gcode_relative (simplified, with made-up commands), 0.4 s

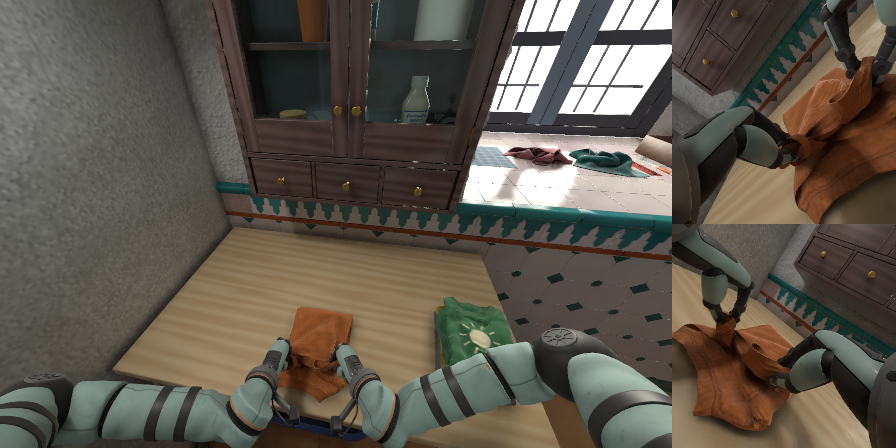R 384 75 833, 26 40 -88, 84 35 41, 1, tips 13 30 105, 18 43 106, 2 43 106. L 381 195 832, 41 3 -91, -91 -4 -41, 0, tips 13 -29 105, 18 -43 106, 5 -42 105. Base. Head 10 33. Camera 112 17 1457, 79 14 -59, 17 -98 -1

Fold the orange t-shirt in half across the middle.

T1 G91 G1 X0.1 Y-0.1 Z-0.5 A0.0 B0.0 C0.0 S0.0
T2 G91 G1 X0.6 Y0.8 Z-0.9 A0.0 B0.0 C0.0 S0.0
